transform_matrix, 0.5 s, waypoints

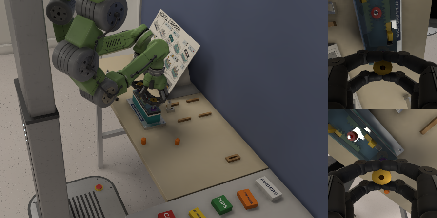R 335 -68 108, 0 0 -100, 72 -69 0, 0, tips 19 -7 129, 18 5 129, -18 5 129, -18 -7 130. L 336 81 94, 1 1 -100, -99 14 0, 0, tips 18 7 130, 18 -6 129, -18 -6 129, -18 6 129. Base. Camera -235 -1213 1050, 38 70 -60, 90 -42 8
right matrix: 0.690 0.723 -0.001 0.335 0.723 -0.690 0.003 -0.068 0.002 -0.003 -1.000 0.108; gripper: 0.000; thumb: 0.019 -0.007 0.129; index: 0.018 0.005 0.129; middle: -0.018 0.005 0.129; ring: -0.018 -0.007 0.130
left matrix: -0.140 -0.990 0.006 0.336 -0.990 0.140 0.005 0.081 -0.006 -0.005 -1.000 0.094; gripper: 0.000; thumb: 0.018 0.007 0.130; index: 0.018 -0.006 0.129; middle: -0.018 -0.006 0.129; ring: -0.018 0.006 0.129
base: 0.000 0.000 0.000

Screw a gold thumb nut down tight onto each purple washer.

right matrix: 0.689 0.723 -0.044 0.337 0.724 -0.690 0.004 -0.070 -0.028 -0.034 -0.999 0.100; thumb: 0.019 -0.001 0.125; index: 0.018 -0.005 0.123; middle: -0.018 -0.006 0.123; ring: -0.018 0.005 0.123
left matrix: -0.140 -0.990 0.006 0.336 -0.990 0.140 0.006 0.081 -0.006 -0.005 -1.000 0.094; thumb: 0.018 0.000 0.126; index: 0.017 0.005 0.123; middle: -0.019 0.005 0.122; ring: -0.019 -0.004 0.123
